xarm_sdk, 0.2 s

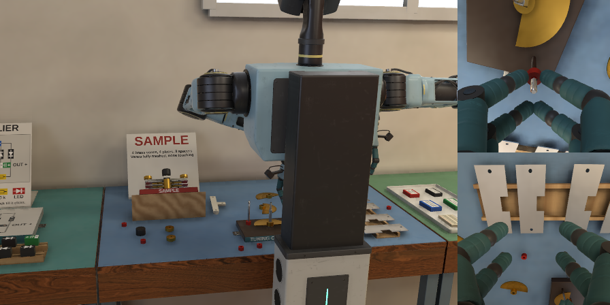R 360 -321 159, 0 9 -100, -100 -1 0, 50, tips 19 -33 131, 19 33 131, -19 32 131, -19 -33 131. L 270 -47 82, 2 -8 -100, 96 26 0, 10, tips 19 13 130, 19 -13 130, -19 -6 128, -19 7 128. Base. Camera -1211 458 666, 95 -19 -26, -19 -98 2
right.set_servo_cartesian([360.3, -321.1, 159.3, -180.0, 5.1, -89.6])
right.set_gripper_position(383)
right.move_thumb(18.6, -33.2, 131.2)
right.move_index(18.6, 33.3, 131.1)
right.move_middle(-18.6, 32.5, 131.3)
right.move_ring(-18.6, -32.7, 131.1)
left.set_servo_cartesian([270.4, -47.4, 81.9, -179.9, 5.0, 105.3])
left.set_gripper_position(76)
left.move_thumb(18.5, 13.4, 130.2)
left.move_index(18.6, -12.8, 129.9)
left.move_middle(-18.6, -6.4, 127.9)
left.move_ring(-18.6, 6.6, 127.7)
base.move(0.0, 0.0, 0.0)

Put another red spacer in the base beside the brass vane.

right.set_servo_cartesian([360.5, -321.1, 159.2, -180.0, 5.1, -89.6])
right.set_gripper_position(384)
right.move_thumb(18.5, -33.1, 131.2)
right.move_index(18.6, 33.6, 131.1)
right.move_middle(-18.6, 32.2, 131.2)
right.move_ring(-18.6, -32.8, 131.1)
left.set_servo_cartesian([270.3, -47.3, 53.2, -180.0, 5.0, 105.2])
left.set_gripper_position(0)
left.move_thumb(18.5, 6.8, 127.8)
left.move_index(18.6, -2.6, 125.7)
left.move_middle(-18.6, -2.6, 125.9)
left.move_ring(-18.6, 2.6, 125.7)
base.move(0.2, 0.1, 0.0)
